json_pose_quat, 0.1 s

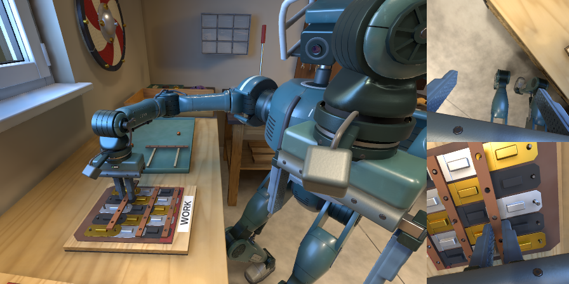R 543 -187 59, -1 0 -100, 80 -60 -1, 13. L 415 243 250, 0 0 -100, 0 -100 0, 110. Base. Camera 613 307 455, -52 -72 -46, -82 58 2
{"right": {"position": [0.543, -0.187, 0.059], "rotation": [0.003, -0.894, -0.448, 0.003], "gripper": 0.013}, "left": {"position": [0.415, 0.243, 0.250], "rotation": [0.000, 1.000, 0.000, 0.000], "gripper": 0.110}, "base": [0.000, 0.000, 0.000]}

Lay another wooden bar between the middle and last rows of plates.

{"right": {"position": [0.542, -0.187, 0.051], "rotation": [0.003, -0.892, -0.452, 0.003], "gripper": 0.000}}
